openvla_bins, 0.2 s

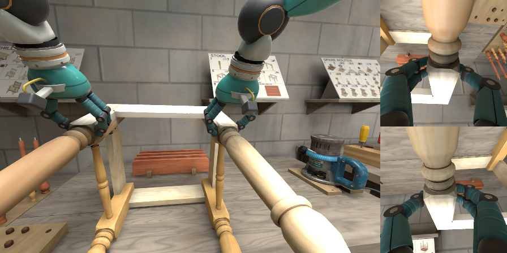R 89 6 373, -10 74 67, -99 -1 -13, 45, tips 0 -37 145, 12 26 146, -12 26 147. L -247 4 331, -8 75 66, -99 -1 -11, 46, tips 0 31 145, 12 -32 146, -12 -32 147. Base. Head -5 10. Camera 1084, 0 -98 -17

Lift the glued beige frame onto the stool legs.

128 128 127 128 128 128 62 128 128 128 128 128 128 128 127 127 128 128 127 128 128 128 62 128 128 128 128 128 128 128 128 128 128 128 128 128 128
